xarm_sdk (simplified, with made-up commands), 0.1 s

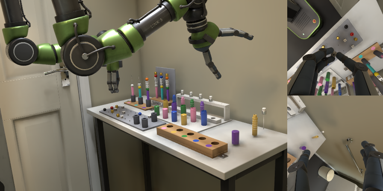R 578 -348 300, 78 -24 -58, 47 -39 79, 126, tips 0 -75 146, 12 74 147, -12 74 147. L 483 242 127, -2 0 -100, 74 68 -1, 3, tips 0 11 146, 12 -12 147, -12 -7 146. Base. Camera -174 -952 416, 55 80 -24, 81 -58 -7
right.set_servo_cartesian([578.1, -348.5, 299.8, 126.0, -11.3, 65.2])
right.set_gripper_position(850)
right.move_thumb(0.0, -74.9, 145.6)
right.move_index(11.5, 73.7, 146.7)
right.move_middle(-11.5, 73.7, 146.7)
left.set_servo_cartesian([482.7, 242.3, 126.6, -179.4, -0.9, 132.6])
left.set_gripper_position(20)
left.move_thumb(0.0, 10.6, 145.7)
left.move_index(11.5, -11.9, 147.4)
left.move_middle(-11.5, -6.9, 145.9)
base.move(0.0, 0.0, 0.0)

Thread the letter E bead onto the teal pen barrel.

right.set_servo_cartesian([578.3, -348.5, 299.7, 126.0, -11.2, 65.2])
right.move_index(11.5, 73.6, 146.8)
right.move_middle(-11.5, 73.6, 146.8)
left.set_servo_cartesian([517.2, 251.7, 185.9, -178.5, -1.7, 126.6])
left.set_gripper_position(0)
left.move_thumb(0.0, 6.1, 143.7)
left.move_index(11.5, -4.9, 145.4)
left.move_middle(-11.5, -5.5, 146.0)
base.move(0.0, 0.1, 0.0)
